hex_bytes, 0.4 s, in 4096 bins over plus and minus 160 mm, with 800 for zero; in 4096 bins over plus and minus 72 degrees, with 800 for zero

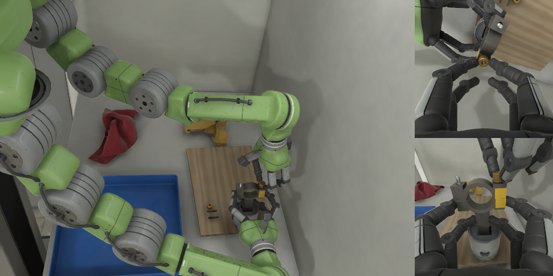R 209 889 670, -9 9 99, 100 0 9, 67, tips 17 -45 146, 18 37 146, -18 14 145, -18 -19 147. L 245 821 685, 14 99 7, -42 0 91, 15, tips 19 14 147, 18 -16 147, -18 -15 146, -18 16 146. Base. Camera 1011, 7 71 70, 99 -10 0

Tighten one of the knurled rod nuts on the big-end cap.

80080080080080080096A80080080080D7F97FA8007F3800800800800801800806801800807E3D8008217F78007D67F98008368018007BB801800800800
